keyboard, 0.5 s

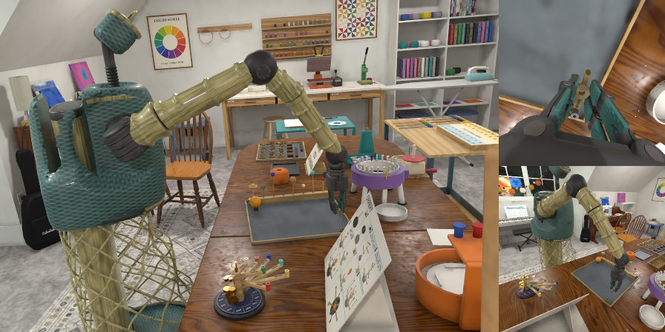R 310 723 1531, 1 100 0, 99 -1 13, 21. Base. Camera 1560, -2 32 95, 100 8 0

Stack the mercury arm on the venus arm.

> a54 r79 s61 q4 x21
